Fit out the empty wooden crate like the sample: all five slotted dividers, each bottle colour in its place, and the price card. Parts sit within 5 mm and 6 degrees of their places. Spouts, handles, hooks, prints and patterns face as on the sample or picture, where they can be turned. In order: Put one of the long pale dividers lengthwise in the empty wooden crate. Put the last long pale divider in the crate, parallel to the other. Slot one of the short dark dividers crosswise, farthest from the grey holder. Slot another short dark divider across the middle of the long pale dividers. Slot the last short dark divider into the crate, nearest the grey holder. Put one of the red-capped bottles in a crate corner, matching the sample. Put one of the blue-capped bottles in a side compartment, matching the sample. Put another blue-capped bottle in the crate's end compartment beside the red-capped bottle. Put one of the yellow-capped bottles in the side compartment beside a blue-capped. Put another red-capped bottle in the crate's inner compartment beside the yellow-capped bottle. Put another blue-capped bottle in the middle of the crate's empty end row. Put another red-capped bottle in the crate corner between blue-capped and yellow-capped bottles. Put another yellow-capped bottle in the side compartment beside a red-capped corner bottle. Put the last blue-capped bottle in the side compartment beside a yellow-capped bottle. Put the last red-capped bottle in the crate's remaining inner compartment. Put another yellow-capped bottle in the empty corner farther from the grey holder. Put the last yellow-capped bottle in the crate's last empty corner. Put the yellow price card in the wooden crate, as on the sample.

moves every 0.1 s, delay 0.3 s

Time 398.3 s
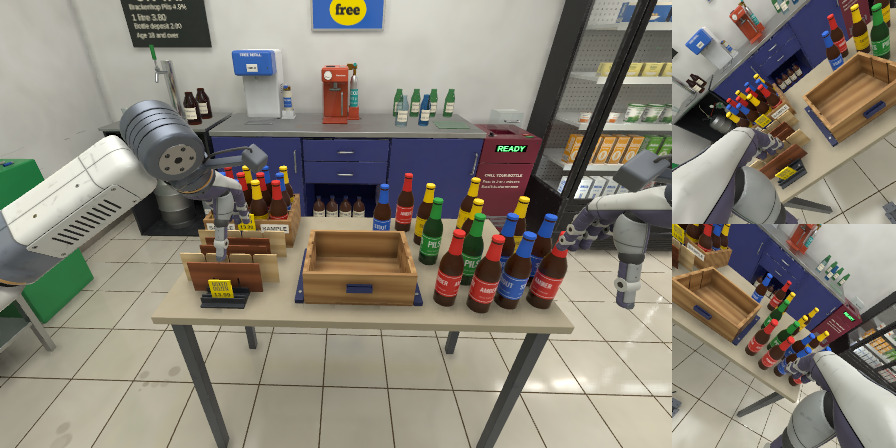C531 R587566331500600500504500600096t515488623i521606624m504606625r487607622l472604602e638558255 L455574365500600500496500400096t515512623i521394624m504394625r487393622l472396602e392564300 E502530

hold
R500498500 L500498500
R500494500e500494500 L500494500e500494500
R500487500e500486500 L500487500e500487500
R500481500e500480500 L500481500e500480500
R500476499e500478501 L500476499e501477500
R500472500e499476503 L500471500e501475501
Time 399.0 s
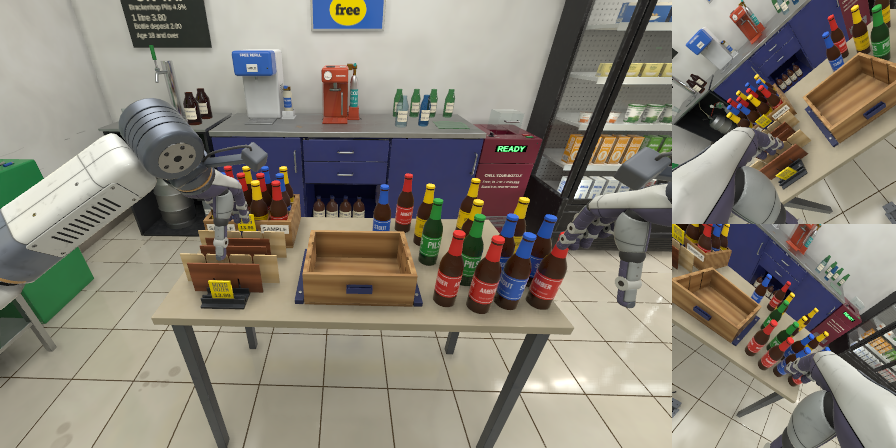C531 R588566331500600500504500600096t515488623i521606624m504606625r487607622l472604602e638558255 L455574365500600500496500400096t515512623i521394624m504394625r487393622l472396602e392565299 E502530

R500473500e499476502 L500473500e501475501
R500479500e500479500 L500480500e500479500
R500482500e500480499 L500482500e500481500
R500482500e500481500 L500481500e500481500
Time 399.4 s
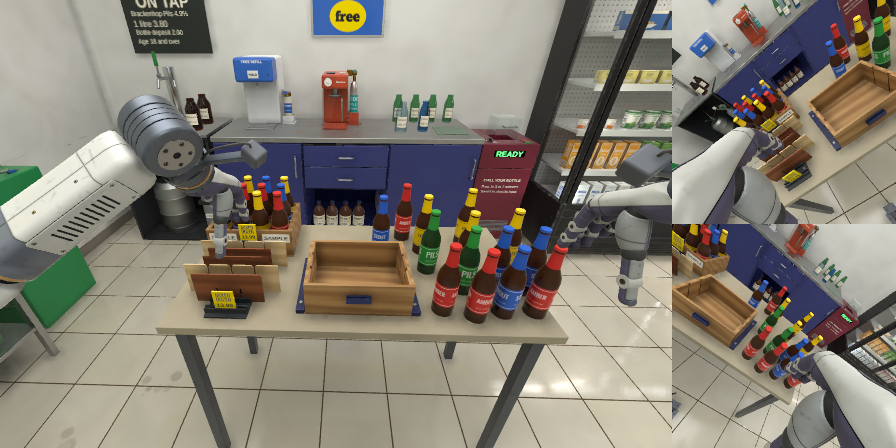C531 R588564331500600500504500600096t515488623i521606624m504606625r487607622l472604602e637559255 L455572365500600500496500400096t515512623i521394624m504394625r487393622l472396602e392565300 E502530

R500480500e500481501 L500480500e500480500
R500479500e500479500 L500479500e500479500
R500480500e500478499 L500480500e500479500
R500480500e500480500 L500480500e500481500
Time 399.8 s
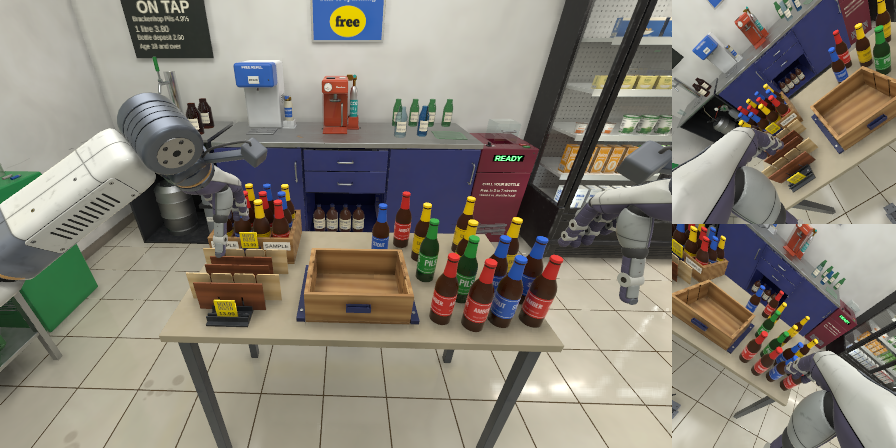C531 R588564331500600500504500600096t515488623i521606624m504606625r487607622l472604602e637558255 L455572365500600500496500400096t515512623i521394624m504394625r487393622l472396602e392564300 E502530

R500480500e500481501 L500480500e500480500
R500479500e500479500 L500479500e500479500
R500479500e500477499 L500479500e500478500
R500480500e500479499 L500480500e500480500
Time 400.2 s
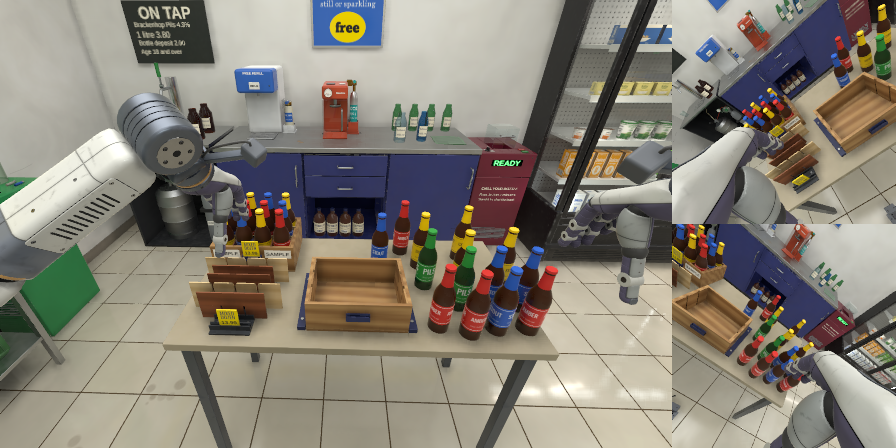C531 R588564331500600500504500600096t515488623i521606624m504606625r487607622l472604602e637558255 L455572365500600500496500400096t515512623i521394624m504394625r487393622l472396602e392564300 E502530

R500484500e500483499 L500484500e499483499
R500490500e501486498 L500491500e498487498
L500497500
hold
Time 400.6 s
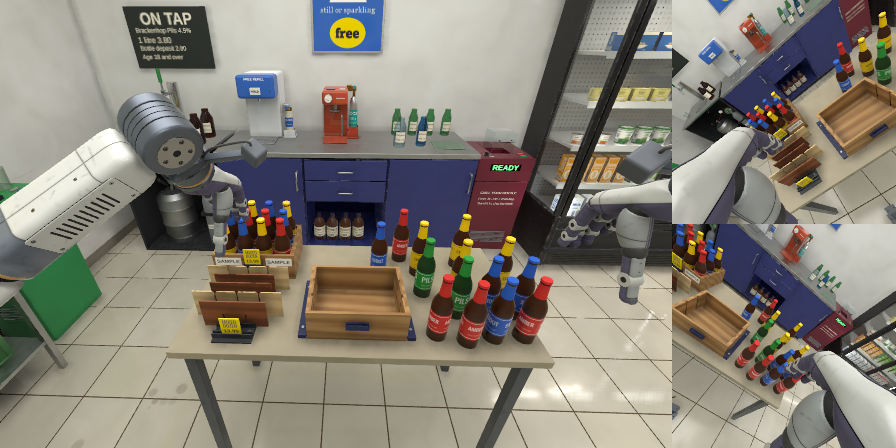C531 R588564331500600500504500600096t515488623i521606624m504606625r487607622l472604602e637558255 L455572365500600500496500400096t515512623i521394624m504394625r487393622l472396602e392564300 E502530

hold
hold
hold
B502500500
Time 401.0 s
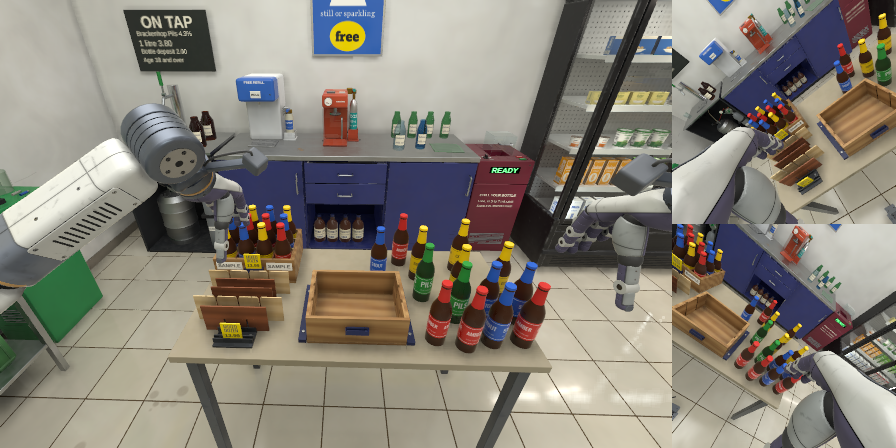C531 R588567331500600500504500600096t515488623i521606624m504606625r487607622l472604602e638558254 L455575365500600500496500400096t515512623i521394624m504394625r487393622l472396602e392565299 E502530

B508500500
B519500500
B531500501
B542501501
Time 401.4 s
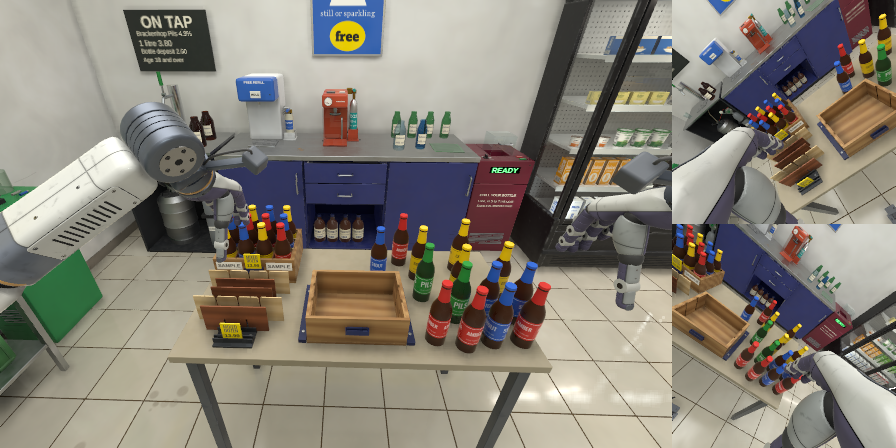C531 R588566331500600500504500600096t515488623i521606624m504606625r487607622l472604602e638558255 L455574365500600500496500400096t515512623i521394624m504394625r487393622l472396602e392565300 E502530

B551501501
B557500501
B561500501
B565501501
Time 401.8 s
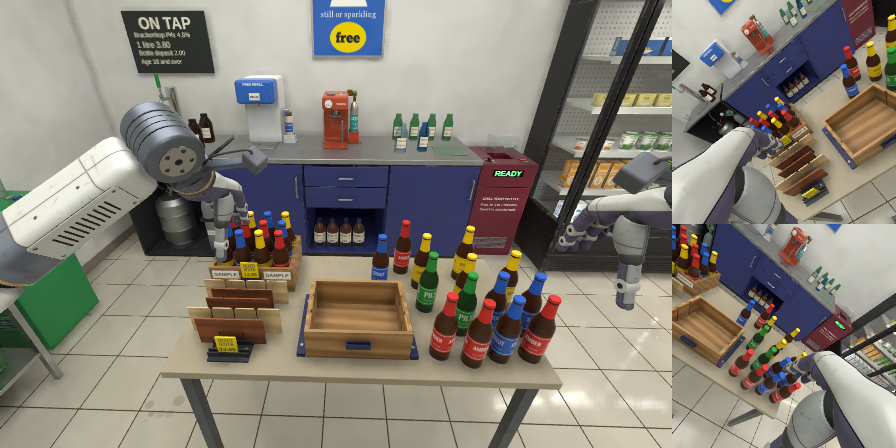C531 R588566331500600500504500600096t515488623i521606624m504606625r487607622l472604602e638558255 L455574365500600500496500400096t515512623i521394624m504394625r487393622l472396602e392565300 E502530

B566501501
B566500501
B562500501
B556500501
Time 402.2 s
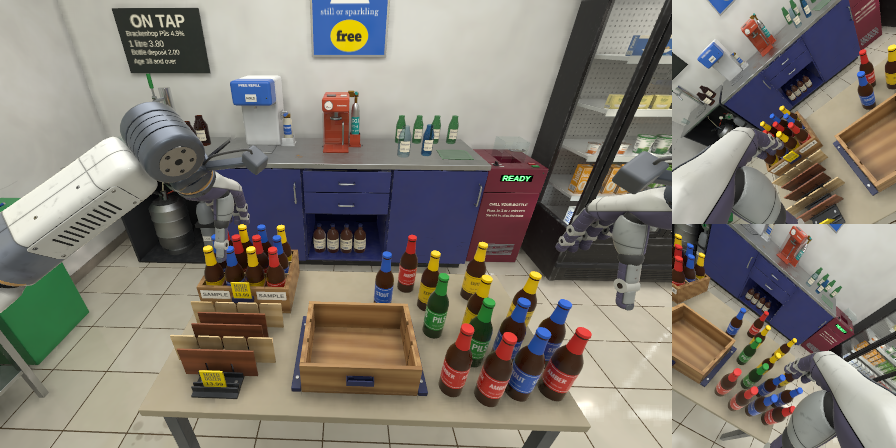C531 R587566331500600500504500600096t515488623i521606624m504606625r487607622l472604602e637558251 L455574365500600500496500400096t515512623i521394624m504394625r487393622l472396602e392565296 E502530

L500498497 B550500500
B540501500
B530500501
B520499501
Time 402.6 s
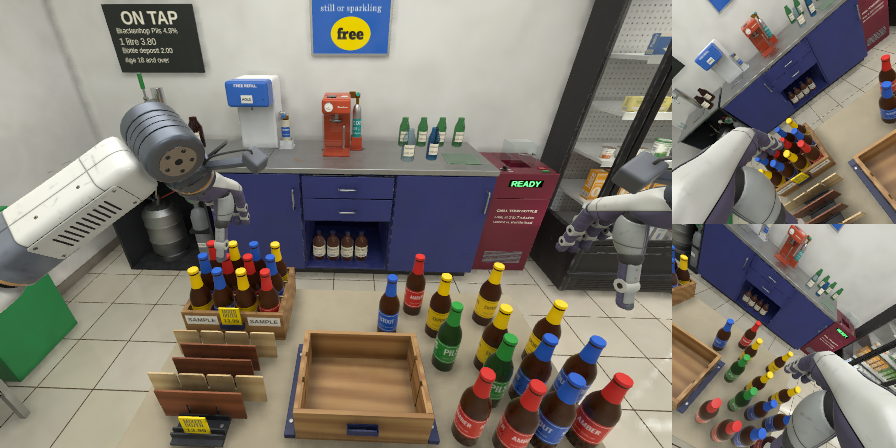C531 R588567331500600500504500600096t515488623i521606624m504606625r487607622l472604602e637558251 L455575365500600500496500400096t515512623i521394624m504394625r487393622l472396602e392564296 E502530

hold
hold
hold
hold
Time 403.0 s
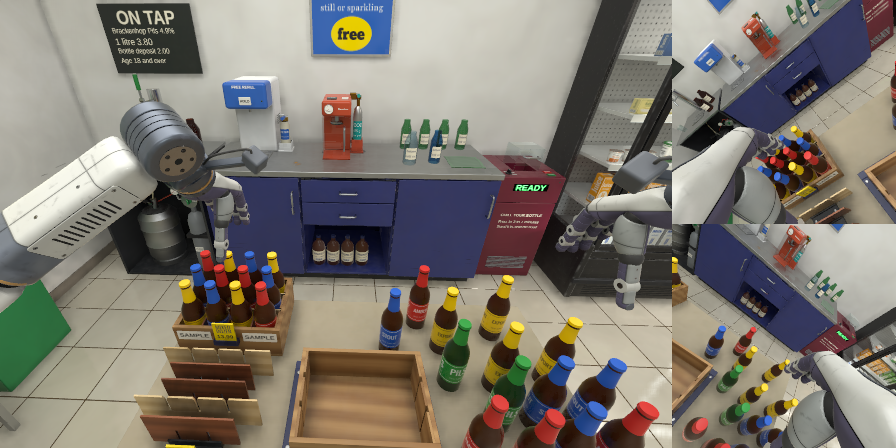C531 R588567331500600500504500600096t515488623i521606624m504606625r487607622l472604602e638558253 L455575365500600500496500400096t515512623i521394624m504394625r487393622l472396602e392564298 E502530

hold
hold
hold
hold
